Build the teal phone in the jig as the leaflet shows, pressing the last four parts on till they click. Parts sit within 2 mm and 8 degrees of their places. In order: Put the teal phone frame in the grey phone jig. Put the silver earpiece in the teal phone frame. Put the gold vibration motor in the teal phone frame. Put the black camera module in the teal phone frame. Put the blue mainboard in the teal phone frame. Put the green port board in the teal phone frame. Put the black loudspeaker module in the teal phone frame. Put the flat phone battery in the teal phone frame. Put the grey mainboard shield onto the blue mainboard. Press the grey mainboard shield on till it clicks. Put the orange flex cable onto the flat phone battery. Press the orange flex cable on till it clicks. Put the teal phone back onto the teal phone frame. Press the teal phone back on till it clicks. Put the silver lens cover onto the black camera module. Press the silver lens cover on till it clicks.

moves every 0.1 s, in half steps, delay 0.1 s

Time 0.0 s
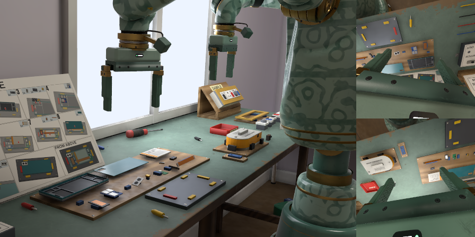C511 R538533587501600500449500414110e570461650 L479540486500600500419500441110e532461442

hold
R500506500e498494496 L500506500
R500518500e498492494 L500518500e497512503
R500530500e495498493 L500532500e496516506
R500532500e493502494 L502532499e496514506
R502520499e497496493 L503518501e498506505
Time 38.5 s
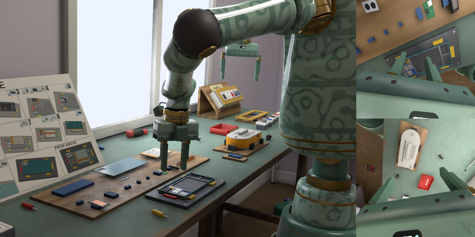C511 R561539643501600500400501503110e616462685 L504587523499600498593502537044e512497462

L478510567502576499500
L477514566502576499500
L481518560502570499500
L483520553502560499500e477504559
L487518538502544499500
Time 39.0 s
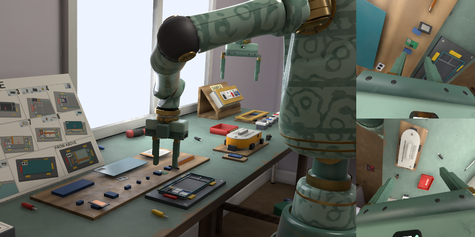C511 R561539643500600500400500503110e616462685 L498591542500600499594500465044e504500478

L491512525502528499500
L496506512500514500500
L500502504
hold
hold
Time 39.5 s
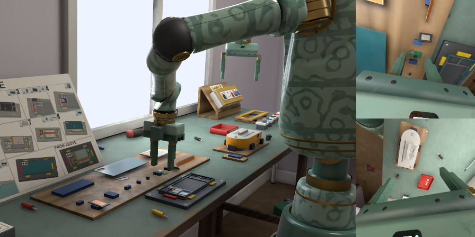C511 R561539643500600500400500503110e616462685 L496593547500600499586499449044e501501485

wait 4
L501498497
hold
hold
hold
L500508500
L498518501
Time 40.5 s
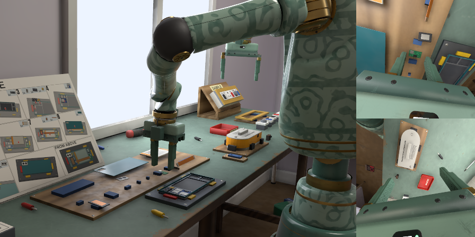C511 R561539643500600500400500503110e616462685 L496593546500600499586499449044e501501485

L500520500
L500516500
L500508500
L500504500
hold
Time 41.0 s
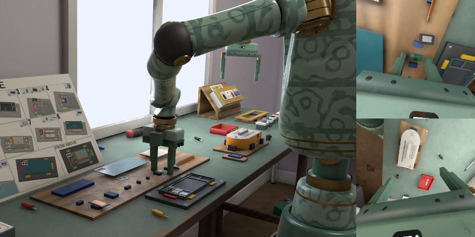C511 R561539643500600500400500503110e616462685 L496597547500600499586499449044e501503486

L500500500501500502484
hold
hold
hold
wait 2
L502482499
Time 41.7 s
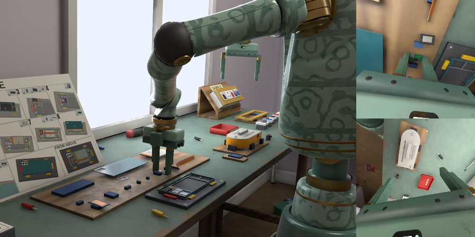C511 R561539643500600500400500503110e616462685 L496597547500600500586500449031e502503486

L506464498
L523458488
L546462475
L573470461
L591480454
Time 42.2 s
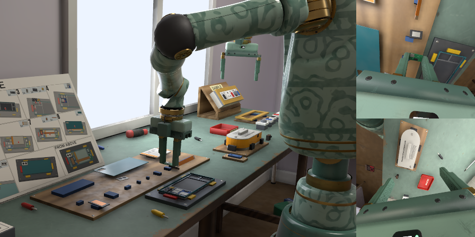C511 R561539643501600500400501503110e616462685 L502589543499600500586501449031e502499481

L602502449499500498500
L597522452
L573528461
L545522477
L520512490
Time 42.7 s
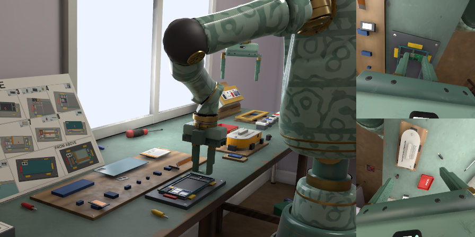C511 R561539643500600500400500503110e616462685 L525592532500600500586500449031e507501471

hold
hold
L500500500
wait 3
L500502500494500492500
L500502500491500484500
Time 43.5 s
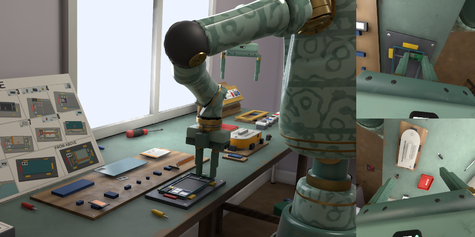C511 R561539643500600500400500503110e616462685 L526593531500600499586500449031e508502471

L501504502492500486500
L501504502
L500506500
L502506499
hold
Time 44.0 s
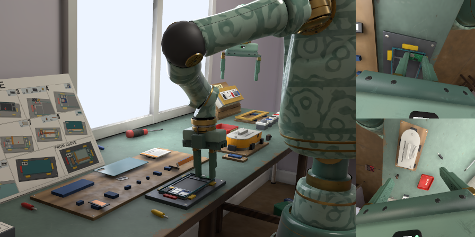C511 R561539643500600500400500503110e616462685 L526594532508599495586490449031e506503474

L502502499
hold
hold
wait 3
L500498500500500500504
hold
